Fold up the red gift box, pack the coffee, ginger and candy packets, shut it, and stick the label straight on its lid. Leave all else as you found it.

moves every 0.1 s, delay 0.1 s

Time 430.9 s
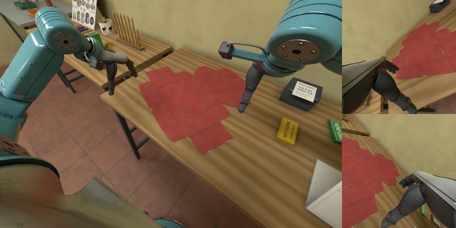C550 R552562320500600500551500586096t515488623i521606624m504606625e598524255 L459577351500600500449500414096t515512623i521394624m504394625e394568301 E530550

hold
R500498500 L500498500
R500492499e498503500 L500493500e498491499
R499485499e496502500 L499486499e496482497
R499480499e494497498 L499479499e495474496
R499476499e493491497 L500476499e495470497
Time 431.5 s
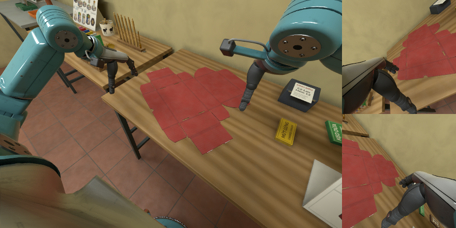C550 R553561321500600500551500586096t515488623i521606624m504606625e598529257 L460576353500600500449500414096t515512623i521394624m504394625e394567302 E530550

R500472500e493487497 L500471500501500500500e496467499
R500473500501500499500e493486497 L500472500e496469499
R500477500e494486496 L500476500e497472498
R500477500e494485496 L500477500e497473498
R500479500e494486496 L500479500e498475498
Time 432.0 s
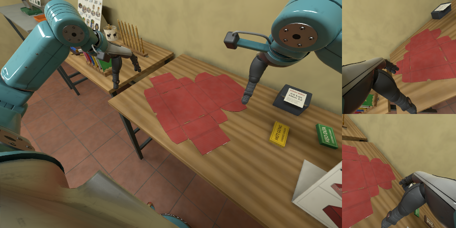C550 R555560326501600501551499586096t515488623i521606624m504606625e597534259 L462574357500600501449501414096t515512623i521394624m504394625e395563306 E530550

R500479500e494486496 L500480500e498475498
R500479500e494485496 L501479500e498475498
R500479500e494485496 L500478500e499475498
R500479500e494484496 L500478501e499475498
R500478501e494484497 L500478501e499474498
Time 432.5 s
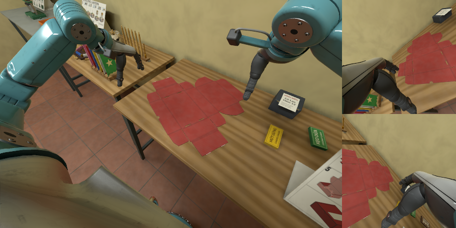C550 R558560330501600501551499586096t515488623i521606624m504606625e596539262 L465575362500600501449501414096t515512623i521394624m504394625e396563309 E530550

R500478501e493485498 L500478500e499474499
R501480501500500501500e493488498 L500479500e499476499
R500482500e493490498 L501481500499500500500e500478499
R501484500500500500500e493491498 L501485501e499478497
R500490500e493496499 L500491500e498483497
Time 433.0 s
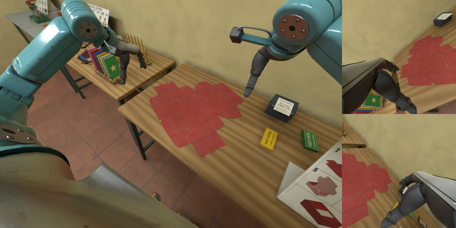C550 R560562333500600500551500586096t515488623i521606624m504606625e594543263 L467576365500600500449500414096t515512623i521394624m504394625e398560311 E530550

R500497501e494503500 L500497500e498491498
R500501501499500500500e497505501
hold
R500499500500500500500
hold
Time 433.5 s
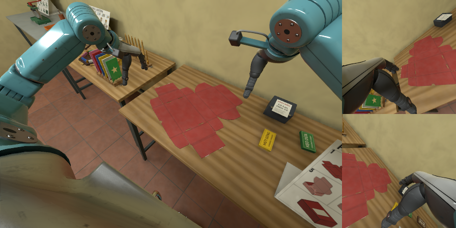C550 R560563333500600500551500586096t515488623i521606624m504606625e593545264 L467577365500600500449500414096t515512623i521394624m504394625e397560311 E530550

hold
B500503498
B500510493
B501519487
B502529481
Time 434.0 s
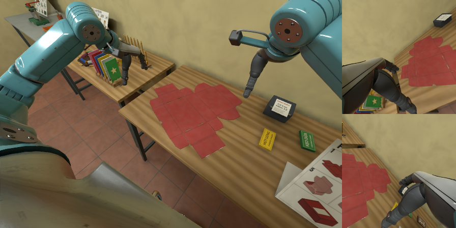C550 R560563334500600500551500586096t515488623i521606624m504606625e592545264 L467577365500600500449500414096t515512623i521394624m504394625e397560312 E530550

B502538475
B502545469
B503552464
B504558460
B504562457
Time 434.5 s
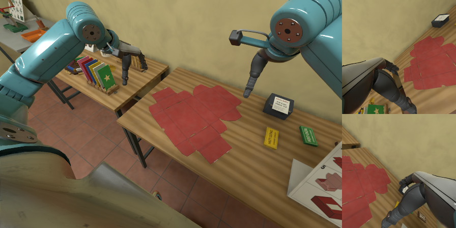C550 R560563333500600500551500586096t515488623i521606624m504606625e595545264 L467577365500600500449500414096t515512623i521394624m504394625e399560308 E530550

B505565455
B505568454
B505568453
B505567454
B505565456
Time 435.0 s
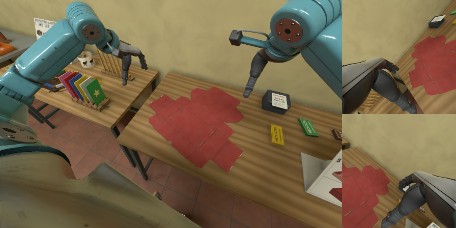C550 R560563333500600500551500586096t515488623i521606624m504606625e595545263 L467577365500600500449500414096t515512623i521394624m504394625e399560308 E531550

B504561458
B503556461
B503550465
B503543470
B502535476
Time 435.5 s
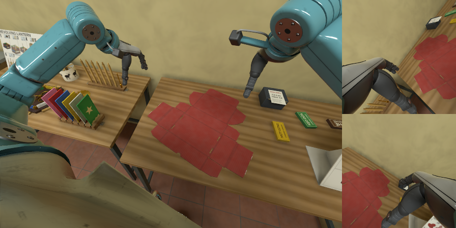C550 R560563333500600500551500586096t515488623i521606624m504606625e593545264 L467577365500600500449500414096t515512623i521394624m504394625e398560311 E531550

B501526482
B500517488
L501499499 B500508495
hold
hold
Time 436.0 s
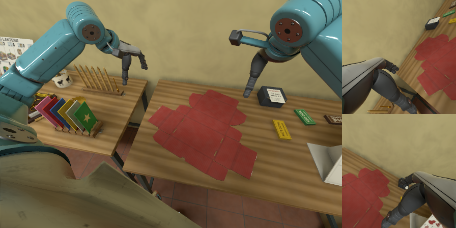C550 R560563333500600500551500586096t515488623i521606624m504606625e593545264 L467577365500600500449500414096t515512623i521394624m504394625e398560311 E531550

hold
hold
hold
hold
hold
R509522504503496499500e513509490 L512520509504500501500t500496501i500504501m500504500
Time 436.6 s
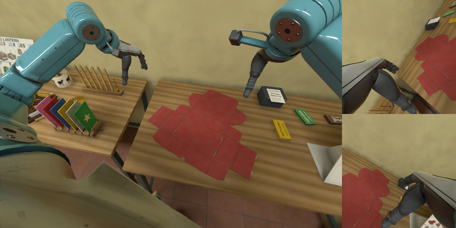C550 R560563333500600500551500586096t515488623i521606624m504606625e593545264 L467577365500600500449500414096t515512623i521394624m504394625e397560311 E530550

R519545508506493498500 L524539518508500501500t500490501i500510501m500510500
R525558510507491498500 L531549522509500501500t500489501i500512501m500512500
R524557510507491498500 L531548523510499502500t500488500i500512500m500512500
R522556510508491498500 L529548522511499502500t500488500i500511500m500512500
R522556510508491498500 L529549522511500501500t500488500i500511500m500512500
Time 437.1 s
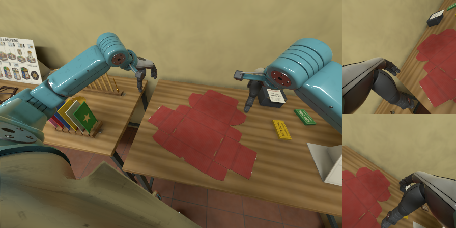C550 R570586338503599510539490591096t515488623i521606624m504606625e602561252 L479597375497599513450510414076t515499624i521409626m504407625e409575313 E530550

R524556510508491498500e510525476 L530550522510500501500t500487500i500512500m500512500
R524556510508491498500 L531549522510500502500t500488500i500511500m500512500
R524556510508491498500 L530549522511500502500t500489500i500512500m500512500
R523557510508491498500 L530549522511500502500t500490500i500505500m500510500
R524556510508491498500 L530549522511500501500t500497500i500506500m500505500
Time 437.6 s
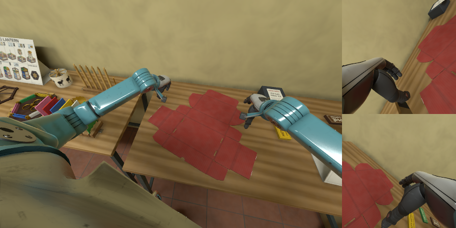C550 R583618345504597525522474594096t515488623i521606624m504606625e604573242 L496625388494595532449524417037t515480624i521427626m504427625e427590311 E530550

R524556510508491498500 L530549523511499501500t500497500m500503500
R524556510508492498500 L529550523511499502500t500499500
R522553510507492498500 L528546521510500502500t500491498i500506498m500504499
R514534507505495498500 L519530512t500499500i500502500m500501500
R506512503 Lt500499500i500499500
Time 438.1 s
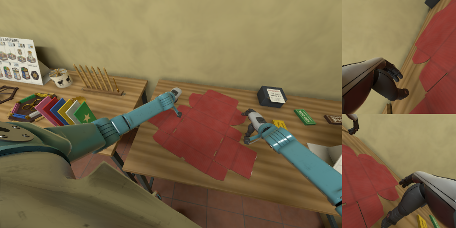C550 R594644349503593537507463593096t515488623i521606624m504606625e596581242 L509648399491588546449535422025t515473624i521433625m504432625e451596308 E531550

L500501500
R500499500500500500500 L500500499501500500500t500501500m500499500
hold
hold
hold
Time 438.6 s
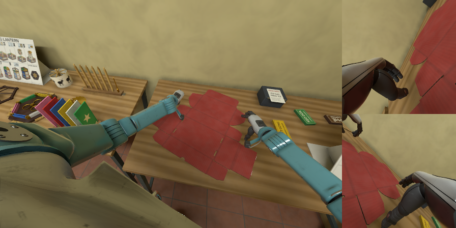C550 R594644350503593537507463592096t515488623i521606624m504606625e596581243 L510648399491588547449536422030t515475624i521430625m504431625e451596308 E530550

R497510500 L498511499
R494521501 L497521498
R494522501 L497522498
R497515501 L499515499
R499508499 L500508499
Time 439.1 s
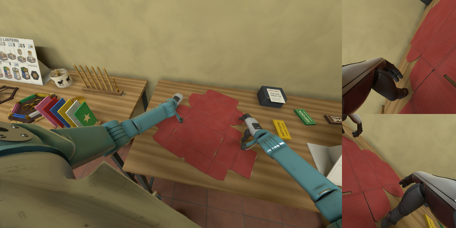C550 R592651350503593537507463592096t515488623i521606624m504606625e590584245 L509655399491588547449536422029t515475624i521430625m504431625e455597306 E530550

R500504500
Lt502503501
Lt503503501
Lt504504502
R501502498500499500500 L499504497500499500500
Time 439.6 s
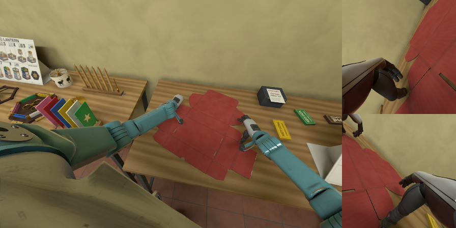C550 R592652350503593537507463593096t515488623i521606624m504606625e590584246 L509655399491588547449536422028t513473623i521430625m504431625e455597307 E530550

R501502495500498500500 L497504490500498500500t504505502
R501502491501497500500t501498500 L496504479500497500500t505507502
R500502485501495500500 L494504468500495500500t505509502e483514479
R501502481500494500500 L494504462500494500500t505510502
R501502480500494500500t500497499 L493505461499494500500t505511501
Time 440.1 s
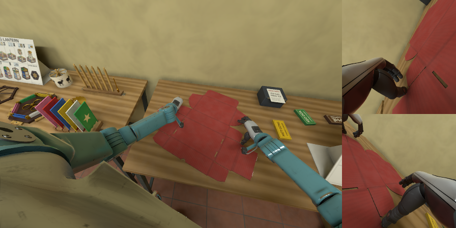C550 R592652346501593537502463593096t515490624i521606624m504606625e596584241 L507655389489588547453537420026t514471624i521430625m504431625e449603299 E530550

R500502481500494500500t501496499 L494505460499494500500t505511501
R499502481500494500500 L493505460499493500500t505512501
R499502481500494500500 L494505460500493500500t505512501
R500502481500494501500 L494505460500493500500
R500502480500494501500 L494505459499494500500t505512502
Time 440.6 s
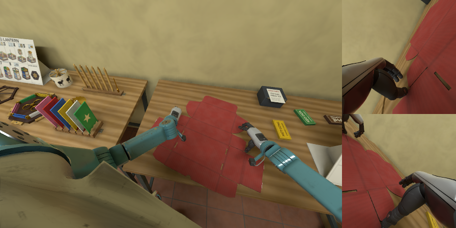C550 R592652335497593537491463592096t514487623i521606624m504606625e604582233 L504655368483588545463537415028t515474624i521430625m504431625e444609284 E530550

R500502480500494500500 L493505459499494500500t505512502
R499502480500494500500t502499500 L493506459499493500500e494506472
R499502481500494501500 L493506459499493500500t505512502e494504475
R499502481500493501500 L494506460499494501500e491502482
R500502480500493501500t503499500 L494506459499494501500e492501482
